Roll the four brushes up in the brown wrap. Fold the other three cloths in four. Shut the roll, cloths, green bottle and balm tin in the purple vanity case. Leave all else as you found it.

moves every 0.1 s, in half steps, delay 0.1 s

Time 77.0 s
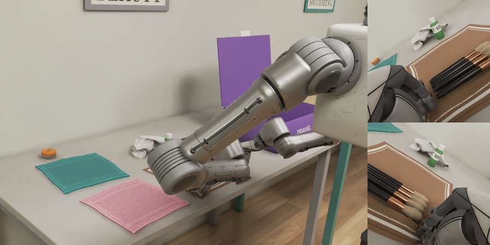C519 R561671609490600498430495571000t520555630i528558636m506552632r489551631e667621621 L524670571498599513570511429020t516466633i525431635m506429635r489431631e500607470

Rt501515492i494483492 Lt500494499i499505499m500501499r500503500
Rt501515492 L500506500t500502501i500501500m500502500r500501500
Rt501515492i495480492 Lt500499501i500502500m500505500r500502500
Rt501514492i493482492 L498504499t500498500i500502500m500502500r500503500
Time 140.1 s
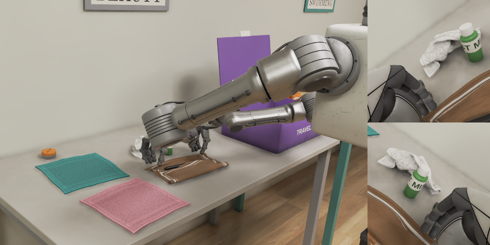C519 R524665645496600496430500571023t515531634i525570635m507570635r489571631e633608631 L483665611503600504570501429023t515469634i525430635m507429635r489428631e493594503

R503508499t498491500i500510500m500510500r500510500 L500508500m500494500r500494500
R501510498t499492500 L503510499m500496500
R501512498 L503512499
R503514499 L501514498
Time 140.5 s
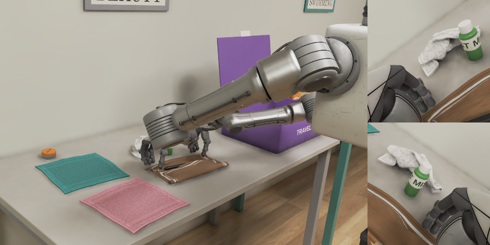C519 R524667645496600496430500571042t514522634i525580636m507580635r489581631e633609630 L483667611503600504570501429036t514476634i525423635m507423635r489422631e494595503

R503514499 L501514498
R503512499 L503512499
R501510498 L503508499500500500500
R501508498 L503506499
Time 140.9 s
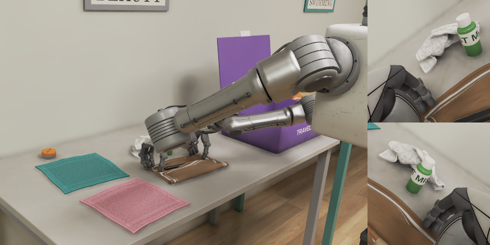C519 R524670646496600496430500571044t514521634i525580636m507581635r489581631e633610629 L483670611503600504570501429037t514476634i525423635m507423635r489422631e495596504

L503506499
Rm500501501
Lm500499501
hold
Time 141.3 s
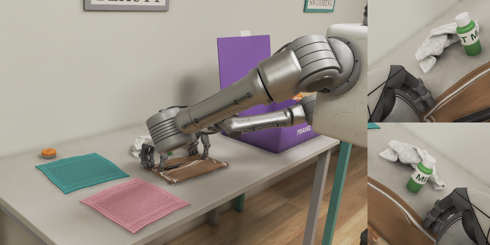C519 R524670646496600497430499571043t514521634i525580635m506580635r489581631e633610629 L483670611503600504570501429037t514476634i525423635m506423635r489422631e496597504

Rt500501500m500500501
Lm500499501
Rt500502500i500498500m500499501r500498500 Lt500499500i500502500m500500501r500501500
Rt500505499i499497499r500496500 Lt500496500r500504500
Rt501511498i499494499m500498500r500494500 Lt501489498i500506499m500502500r500506500
Rt501516497i499492498m500496499r500495500 Lt501483496i499509498m500504499
Rt501514497i499492499m500495499 Lt501486496m500505499r500504500
Rt500510498i500493499m500495500r500497500 Lt500493498r500503500
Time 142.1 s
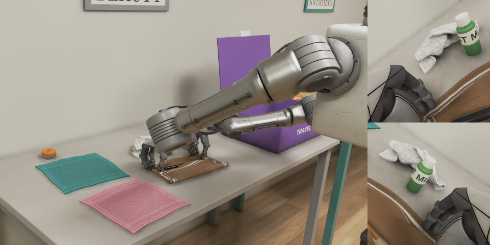C519 R524671646496600497430499571022t516536631i524571634m506576633r489575631e633610629 L483671611503600504570501429016t517461631i524432634m506427633r489428631e496597504

Rt498490503i501504502m500502502r500502500 Lt499498500i500502500m500502501
Rt498490503i501505502r500501500 Lt499500501m500501501r500502500
R505502497t499497502i500501501m500502502r500498500 Lt499498500i500502500m500502501r500502500
Rt500507498i500496499m500499500r500495500 L501502496t499497500i500503500m500502501r500503500
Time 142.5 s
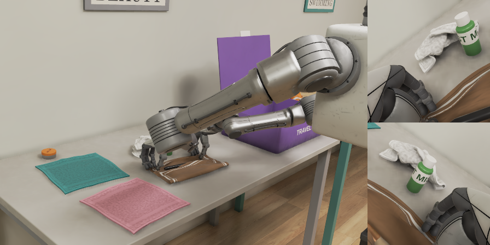C519 R524670645496600497430499571028t515531633i525573635m507575634r489575631e633610629 L483671611503600504570501429012t517460631i524433634m506430633r489431631e496597504

Rt500508498r500495500 Lt499499500i500501500
Rt500506499i500496499m500498500 Lt499500501i500501500m500501501r500503500
Rt500508498i499495499m500497500r500498500 Lt499501501i500501500m500501501
Rt500513496i499492498m500496500 Lt499499500m500501501r500502500
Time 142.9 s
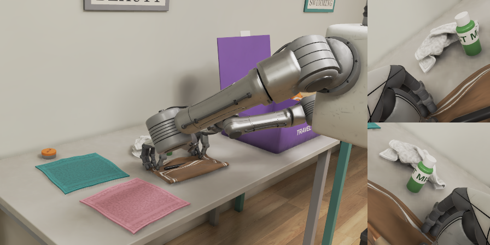C519 R524671645496600497430499571016t517539632i525568634m507574634r489570631e633610629 L483671611503600504570501429008t517459632i524435634m506432634r489434631e496597504

Rt501520492i499489496m500493499r500499500 Lt500494498i500504499m500502500r500502500
Rt501520491i499488496m500493499r500498500 L503502497t500492498i500505499m500503500
Rt500514494m500494499r500497500 Lt500489496i499507498m500504499
Rt499508497r500497500 Lt500492497m500503500r500502500
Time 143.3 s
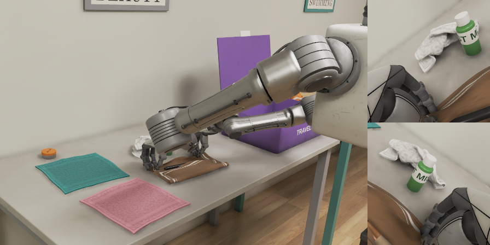C519 R524671645496600496430500571000t520554627i524562633m507566632r489568631e633610629 L483671611503600504570501429000t518454631i524439633m506436633r489436631e496597504

R503500497t499507498i499490497r500497500 L501502496t500491496i499506498m500503500
Rt499506498m500498501r500497500 Lt500491496i500507498r500502500
Rt499504499i499491498m500499501r500497500 Lt500492497r500502500
Rt499505499m500499501r500497500 Lt500489496i499509498m500502500
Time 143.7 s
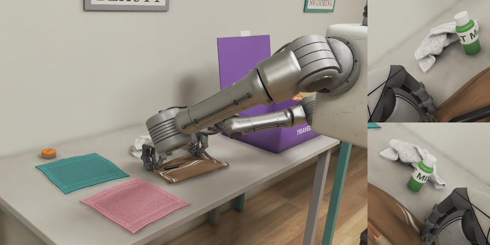C519 R524671645496600496430500571000t520553628i525562634m507563633r489564631e633610629 L483671611503600504570501429000t518453630i524439633m506439633r489439631e496597504

Rt499505498m500499500 Lt500488496i498509497
Rt499508497i498490497m500498500r500498500 Lt501484493i498512496m500504499r500501500
Rt500508497r500498500 L503502497t501483493r500502500
Rt500511495i498487495m500497499 Lt501482492i498514495m500504499
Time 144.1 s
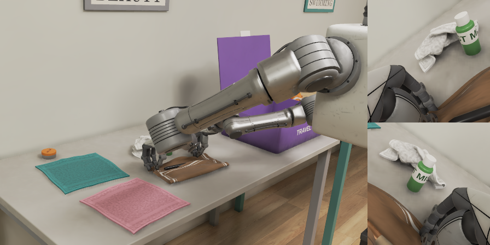C519 R524671645496600496430500571000t519553629i524561635m507561633r489561631e633610629 L483671610503600504570501429000t518452631i524439634m506441633r489440631e496597504

R503502499501500498500t501515493i498485494m500496499 Lt501481492m500504499r500502500
Rt501519490i498482493m499495498r500499500 Lt502477488i497517493m499506498
Rt502522487i497480491m499495498 Lt503472485i497520491m499508497r500502500
Rt502523487i496479491m500495498r500498500 Lt503471484i497521491
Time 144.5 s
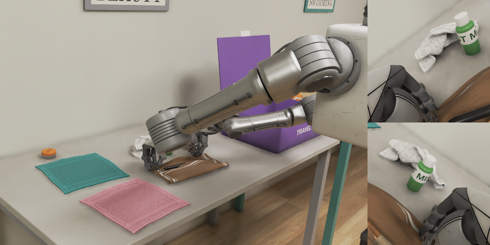C519 R524671645496600497430500571000t520555629i527561635m506557632r489559631e633610629 L484670610503600504570501429000t518452631i524439635m506442633r489443631e496597503

Rt502522487m500496498 Lt503471483
Rt497486506i498500501m501506504 Lt503471483i495522490m500508496r500501500
Rt498489506i499496500m500503504r500496500 Lt503471483r500501500
R503504499t498492505i499495500m500501503r500495500 Lt503471484m500509496
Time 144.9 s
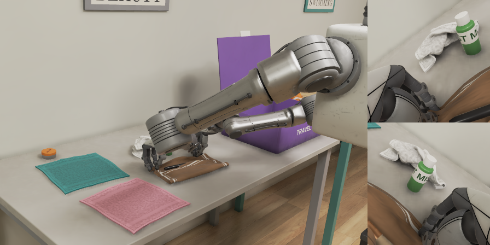C519 R524670645496600497430500571000t518549632i525560636m506559634r489557631e633610629 L483671610503600504570501429000t519451631i528441635m506442634r489444631e496597503

Rt500499502i500494500m500497501r500495500 Lt503471484i493520491r500501500
Rt500503501i500494500m500496501r500496500 Lt503470484
Ri500493498m500496500 Lt503470483
Rm500495500 Lt503470483i494522490m500510496r500501500
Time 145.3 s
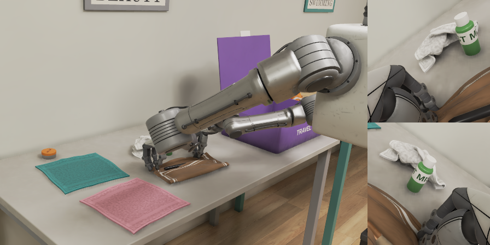C519 R524670645496600497430500571000t518547635i526556636m506555635r489551631e633610629 L484670610503600504570501429000t519450632i526440635m506442634r489445631e496597504

Rt501509497i497492497m500498499 Lt504470482m500510495
Rt503526489i495485493m500493496 Lt504469482
Rt505541479i493477489m499490494 Lt504469482m499510495r500501500
Rt506544476i493475487m499489493 Lt504469482
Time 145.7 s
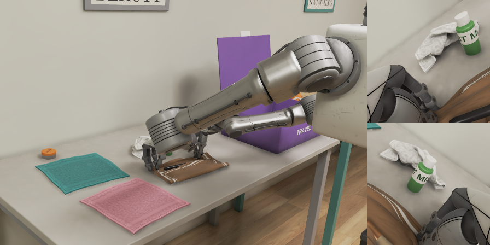C519 R524670645496600497430500571000t518548635i526554636m506552634r489551631e633610629 L483670610503600504570501429000t519451632i528441635m506442634r489446631e496597503

Rt506543477m499490495 Lt504469482
Rt505540478m500494497 Lt504469482
Rt505538478i492475488 Lt504469482
R502498501t504532482i492476489m501500500r500501500 Lt504469482
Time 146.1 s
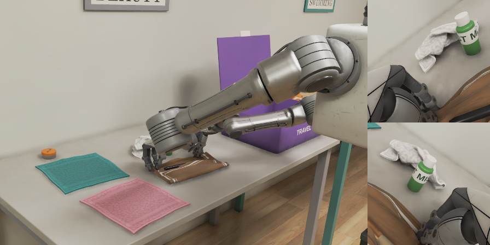C519 R525670645496600497430500571000t519553634i527557637m505544630r489551631e633610629 L483670610503600504570501429000t519451632i528441635m506442634r489446631e496597503

R502488501t501517492i495486495m501504503r500502500 Lt504469482
R500480500t499497499i497496498m501510504r500505500 Lt504469482
R501474498t498490501i497500499m501511504r500505500e496486511 Lt504469482
R501480498t499494501i498497499m501510505r500503500 Lt504469482
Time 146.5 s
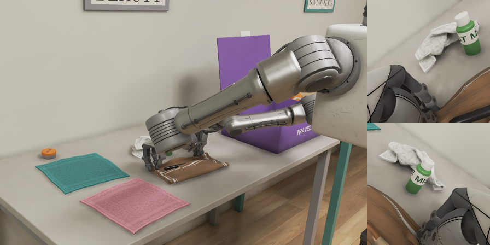C519 R524667645496600497430500571000t518548634i526557636m506547631r489555631e633609630 L483670610503600504570501429000t519451632i528441635m506442634r489446631e495597503

R503490499t499494500i500504500m501511504r500504500 Lt504469482
Rt499491500i500506500m500514504r500507500 Lt504469482
Rt498488500i500508500m500513503r500509500 Lt504469482
Rt499492500i500508499m500510501r500507500 Lt504469482
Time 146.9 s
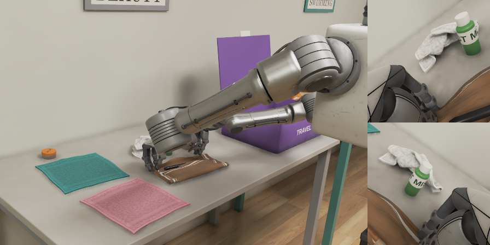C519 R525666645497600497430500571005t517539634i525560636m506560635r489562631e634608631 L483670610503600504570501429000t519451632i528441635m506442634r489446631e496597503

Ri500505499 Lt504469482
Lt504469482
Lt504469482
Rt499497500i500504500m500503500r500503500 Lt504469482
R501498498t500499500i500501500m500501500r500501500 Lt504469482
